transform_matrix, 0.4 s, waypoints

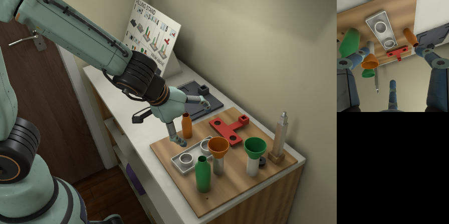R 393 -83 178, 49 10 -87, 62 66 42, 113, tips 0 -65 147, 56 32 147, -56 32 147. Base. Camera 115 -603 714, 31 70 -65, 87 -48 -11
matrix: -0.613 0.621 0.489 0.393 0.746 0.659 0.098 -0.083 -0.262 0.425 -0.867 0.178; gripper: 0.113; thumb: 0.000 -0.065 0.147; index: 0.056 0.032 0.147; middle: -0.056 0.032 0.147
base: 0.000 0.000 0.000

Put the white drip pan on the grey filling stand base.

matrix: -0.881 0.275 0.386 0.405 0.302 0.953 0.011 -0.062 -0.365 0.126 -0.923 0.147
